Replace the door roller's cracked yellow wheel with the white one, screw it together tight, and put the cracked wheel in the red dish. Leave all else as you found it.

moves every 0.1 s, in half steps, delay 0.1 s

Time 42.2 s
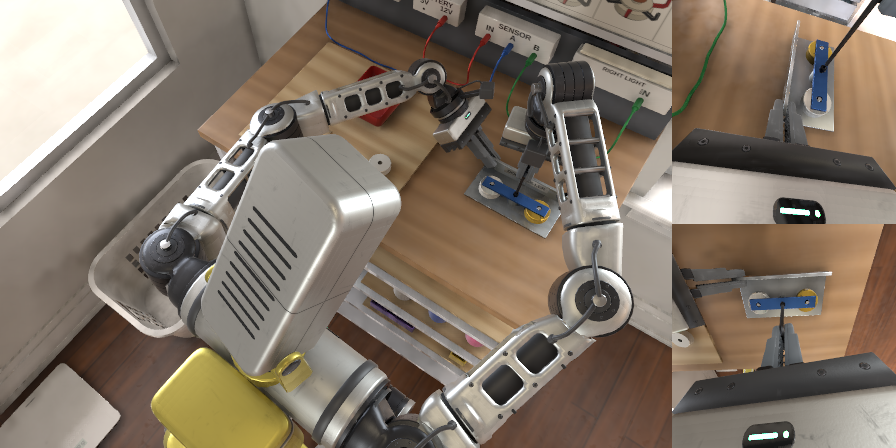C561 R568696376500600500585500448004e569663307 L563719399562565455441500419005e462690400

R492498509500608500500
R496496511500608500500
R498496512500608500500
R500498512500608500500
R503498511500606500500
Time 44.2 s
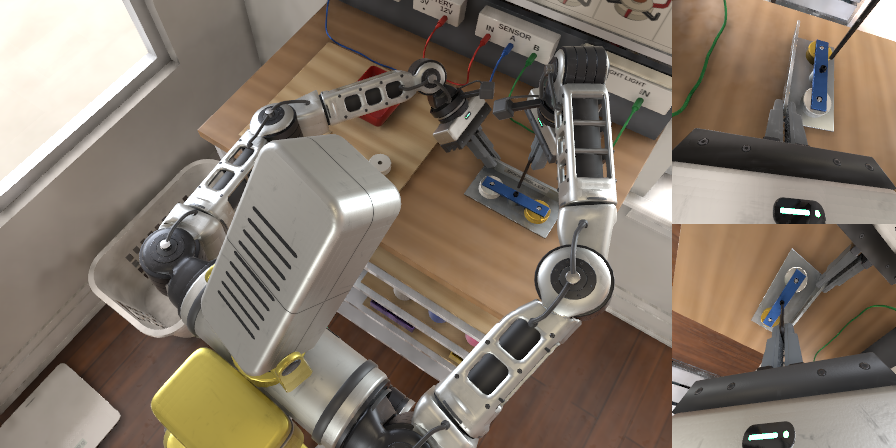C561 R573693379500600500491500600004e564656310 L563719399562565455441500419005e462690400

R497496489499604502500
R496498491499586502500
R497498494498562499500
R499498497500532500500
R498500499500510500500
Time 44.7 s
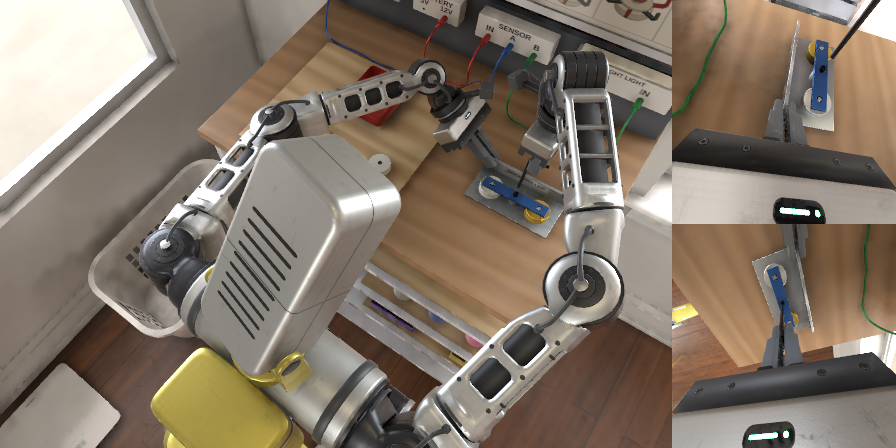C561 R572692377500600500568500573004e565654307 L563719399562565455441500419005e462690400

hold
R499500502500500500500
hold
R500502500
R501508498
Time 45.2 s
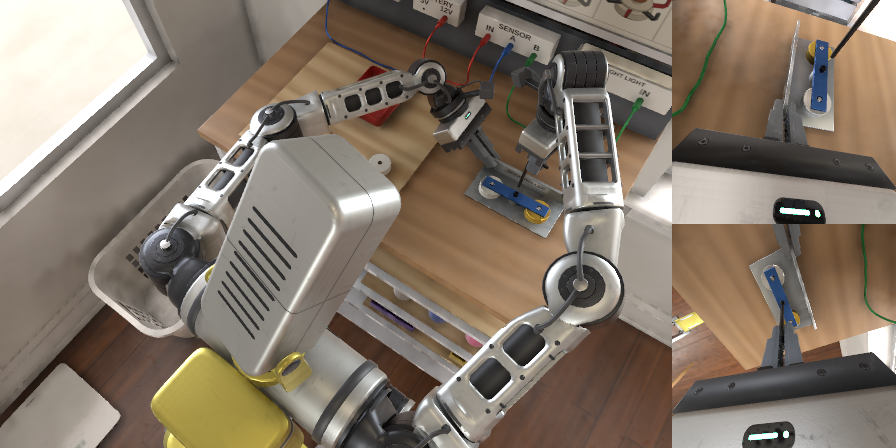C561 R572692377500600500572500570004e565654307 L563719399562564455441500419005e462690400

R501514498
R500518500
R500518500
R500516500500502500500e502500497
R500514500
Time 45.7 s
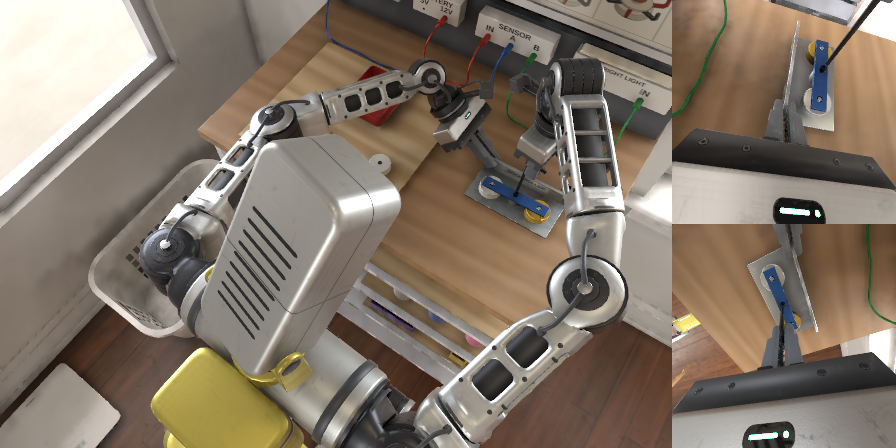C561 R572696377500600500572500570004e566655306 L563719399562564455441500419005e462690400

R500510500
R503510499
hold
hold
hold
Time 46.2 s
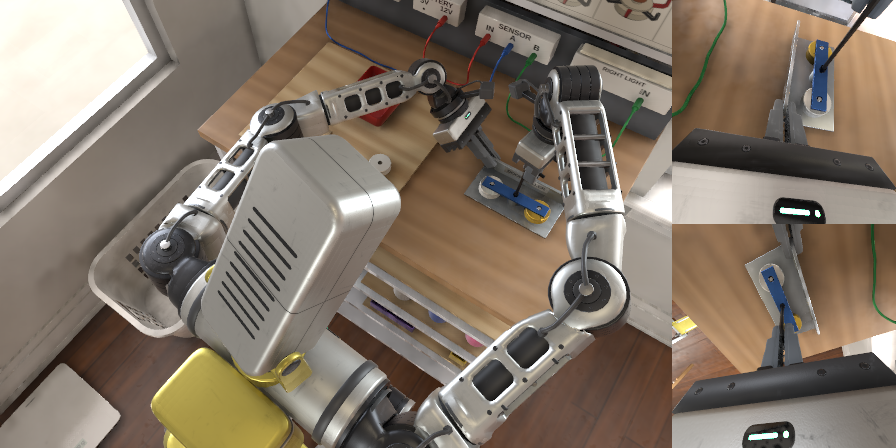C561 R572699377500600500572500569004e567656306 L563719399562564455441500419005e462690400

R501502503500476500500
R504502505500450500500
R504502509500424500500
R503502511500404500500
R502500513501394498500
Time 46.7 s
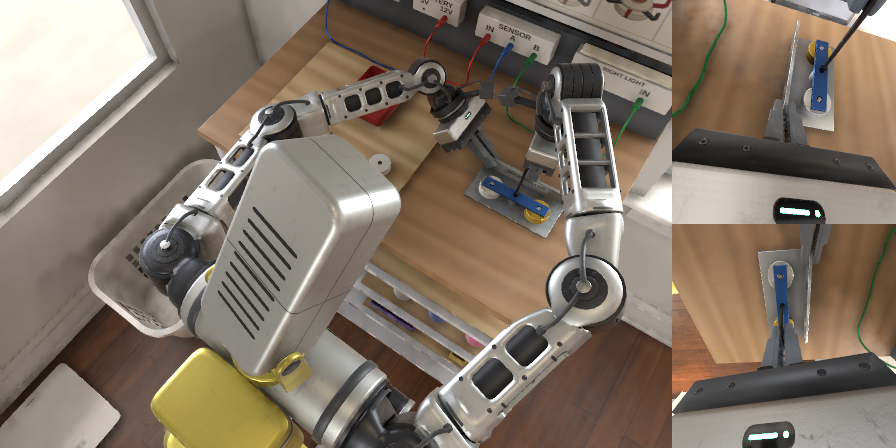C561 R573699378500600500536501593004e566657307 L563719399562564455441500419005e462690400

R500500512500392500500
R498502512500392500500
R496502511502392501500
R494502510502392501500
R491500509500392500500
